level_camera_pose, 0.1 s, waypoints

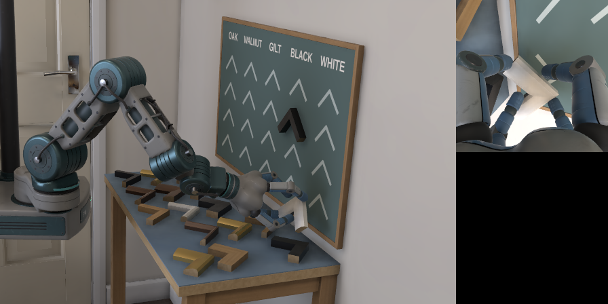R 173 530 1447, 86 36 35, 51 -66 -56, 84, tips 0 -51 157, 32 0 154, 0 53 158, -32 0 154. Base. Camera 641, 1 27 96, 100 -5 0
R543632612586536535551434444084t500500500i500500500m500500500r500500500 B500500500

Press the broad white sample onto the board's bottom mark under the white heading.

R548632614592512538535430438070t500513498i500500499m500480496r500500499
